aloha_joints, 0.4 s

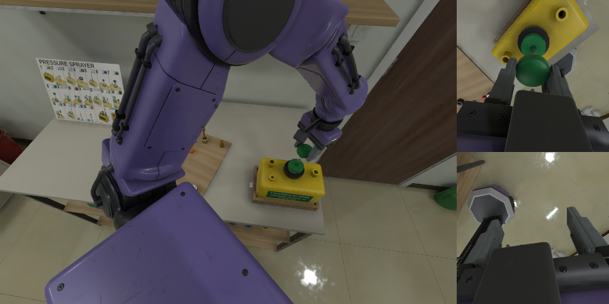R joints 153 6 -54 79 48 -96 -26, 416 -569 465, 0 0 -100, 0 -100 0, 94. L joints 153 -9 12 104 17 -55 13, 485 135 283, 0 1 -100, -26 -96 -1, 46. Torso joints 822. Base. Head 48 56. Camera 98 53 746, 37 42 -83, 74 -67 0
[2.664, -0.160, 0.213, 1.818, 0.303, -0.968, 0.222, 0.49, 2.664, 0.102, -0.940, 1.381, 0.836, -1.675, -0.456, 1.00, 0.822, 0.000, 0.000, 0.000, 0.839, 0.977]

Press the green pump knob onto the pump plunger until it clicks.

[2.616, -0.171, 0.207, 1.829, 0.282, -0.894, 0.199, 0.44, 2.665, 0.101, -0.941, 1.382, 0.835, -1.675, -0.457, 1.00, 0.822, 0.000, 0.000, 0.000, 0.839, 0.977]
